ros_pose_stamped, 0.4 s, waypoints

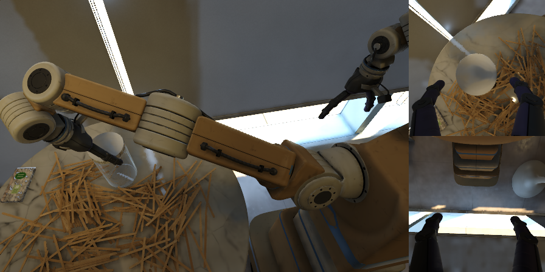R 284 13 167, 0 0 -100, 0 100 0, 126, tips 0 -74 146, 0 74 147. L 276 729 200, 37 -16 -92, -72 -67 -17, 125, tips 0 71 146, 0 -70 146. Camera -140 518 728, 59 -10 -80, -19 -98 -1
right_pose: {position: {x: 0.2837, y: 0.0126, z: 0.1667}, orientation: {x: 0.000, y: -1.000, z: 0.001, w: 0.002}}
right_gripper: {position: 0.1261}
right_thumb: {thumb_x: 0.0000, thumb_y: -0.0744, thumb_z: 0.1461}
right_index: {index_x: 0.0000, index_y: 0.0736, index_z: 0.1467}
left_pose: {position: {x: 0.2757, y: 0.7287, z: 0.2002}, orientation: {x: -0.891, y: 0.406, z: -0.204, w: 0.004}}
left_gripper: {position: 0.1245}
left_thumb: {thumb_x: 0.0000, thumb_y: 0.0709, thumb_z: 0.1457}
left_index: {index_x: 0.0000, index_y: -0.0702, index_z: 0.1461}

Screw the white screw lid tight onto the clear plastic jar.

right_pose: {position: {x: 0.2835, y: 0.0128, z: 0.1668}, orientation: {x: 0.000, y: -1.000, z: 0.001, w: 0.001}}
left_pose: {position: {x: 0.2583, y: 0.7265, z: 0.1980}, orientation: {x: -0.907, y: 0.315, z: -0.277, w: 0.032}}
left_gripper: {position: 0.1242}
left_thumb: {thumb_x: 0.0000, thumb_y: 0.0708, thumb_z: 0.1457}
left_index: {index_x: 0.0000, index_y: -0.0701, index_z: 0.1461}
